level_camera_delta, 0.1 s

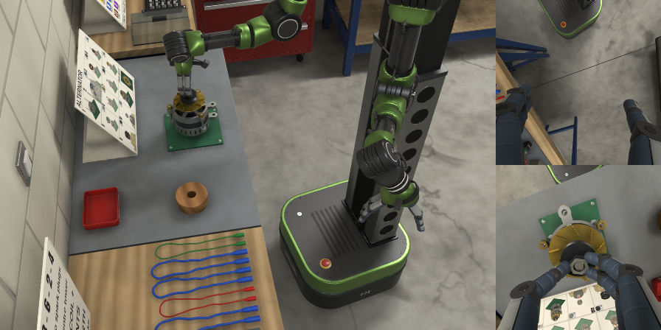R -240 1244 1409, -1 100 -4, -7 -4 -100, 18, tips 0 -19 146, 12 17 147, -12 15 147. L 340 1183 814, 0 100 0, 96 0 -28, 126, tips 0 75 145, 12 -74 147, -12 -74 147. Base. Camera 1439, -2 76 65, 100 3 0

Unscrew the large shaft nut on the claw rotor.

R499500500500443499483t500516493i500487495m500488495 L500500500
